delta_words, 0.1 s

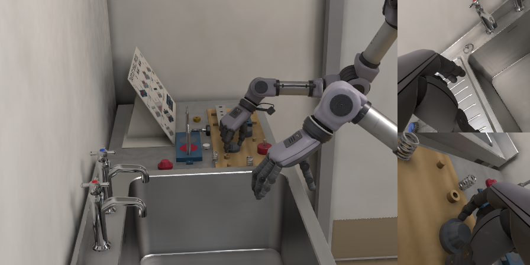R 91 898 1941, -15 98 12, -76 -4 -65, 36, tips 15 10 125, 23 79 126, 5 44 74, -11 40 66, -27 37 60. L 165 630 1142, 0 100 0, 100 0 4, 96, tips 15 12 123, 26 -105 124, 5 -106 125, -16 -106 122, -40 -102 103. Base. Camera 923, -1 40 92, 100 3 0

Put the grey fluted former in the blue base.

R right 0 tipaway 0 close 5t500503500i499494500m500500500r499500500l500500500 L right 0
